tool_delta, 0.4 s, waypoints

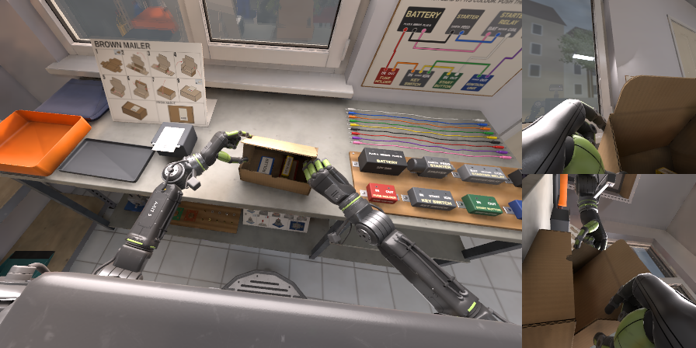R 155 473 351, -8 27 96, -85 -52 8, 16, tips 15 25 124, 15 68 125, 6 43 74, -10 41 66, -22 39 59. L -46 471 421, 86 42 27, -18 77 -61, 39, tips 16 -9 125, 15 -81 125, 6 -45 63, -10 -43 56, -22 -42 51. Base. Head 6 56. Camera 593, 0 83 56, 100 0 0

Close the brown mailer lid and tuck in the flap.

R503501484500500500499t500500500i500500500m500500500r500500500l500500500 L500500500500500500485t500488499i501514498m500500500r500500500l500500500 B500500500 E501500
